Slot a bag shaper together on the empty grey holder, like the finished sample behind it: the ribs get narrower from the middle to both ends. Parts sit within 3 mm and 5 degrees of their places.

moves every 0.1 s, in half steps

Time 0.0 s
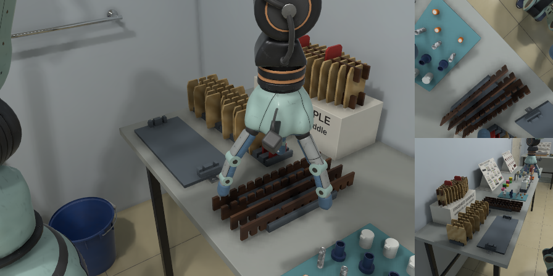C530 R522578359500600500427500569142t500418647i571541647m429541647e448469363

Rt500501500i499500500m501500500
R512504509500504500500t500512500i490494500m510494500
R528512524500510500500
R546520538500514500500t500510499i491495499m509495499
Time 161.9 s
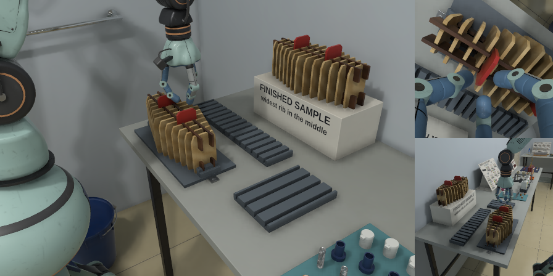C530 R481588460502600498444503583026t500479647i518510646m482510646e426469426

R535444437501504502500
R543466424
R547476418500502500500
R549478414500502500500
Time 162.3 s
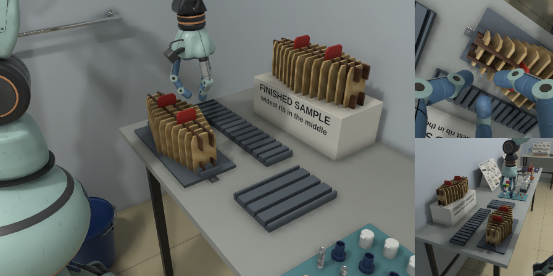C530 R489581445501600499446501584026t500479647i518510646m482510646e423466420

R546478414500502500500
R548478413500502500500
R548478413
R545480420500502500500
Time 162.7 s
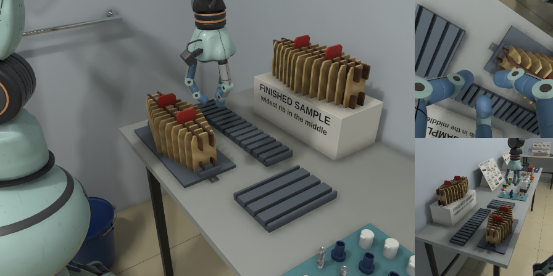C530 R501575424501600501447500585026t500479647i518510646m482510646e426467416

R537484433
R526488454
R514494475
R505498494
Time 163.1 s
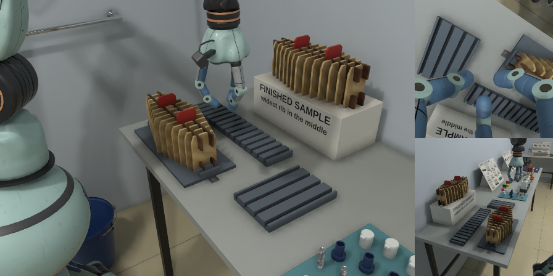C530 R505573415501600501447500585026t500479647i518510646m482510646e429467414

hold
hold
hold
hold
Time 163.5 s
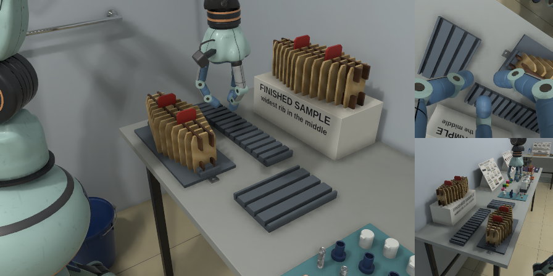C530 R506573415501600500447500585026t500479647i518510646m482510646e429467414

hold
hold
hold
hold
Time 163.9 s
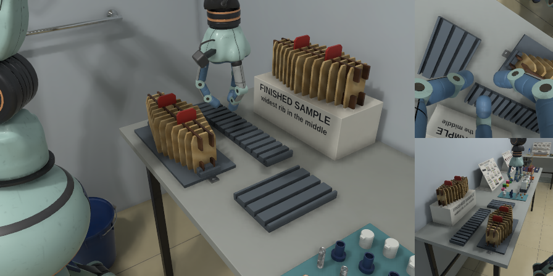C530 R505573415501600500447500585026t500479647i518510646m482510646e429467414

done
